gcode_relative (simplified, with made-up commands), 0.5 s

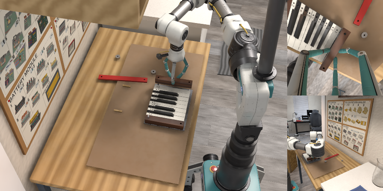R 327 -254 88, 1 1 -100, -20 -98 -1, 30, tips 0 -26 199, 16 10 198, -16 10 198. Base. Camera 419 1043 1513, 3 -64 -77, -100 -3 -1

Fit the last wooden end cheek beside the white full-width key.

G91 G1 X0.2 Y0.7 Z-8.1 A0.0 B0.0 C0.0 S14.4
